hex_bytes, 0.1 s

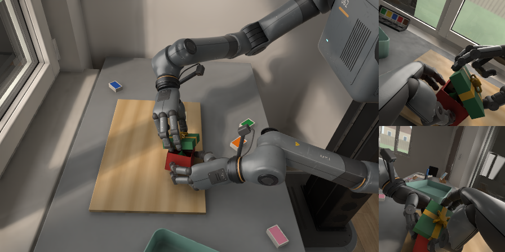R 8 558 533, 30 83 -47, -30 -39 -87, 68, tips 17 5 123, 28 90 124, 6 90 124, -13 40 65. L 28 607 499, -44 52 73, 81 -12 58, 57, tips 17 -10 124, 27 -84 125, 6 -83 124, -13 -40 67. Base. Camera 653, 4 69 72, 100 -6 0

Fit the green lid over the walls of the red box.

80C7FD80C8887FA7F64FE800800800800800800800800800800800800800800800800800800697800800800800800800800800800800800800800800800
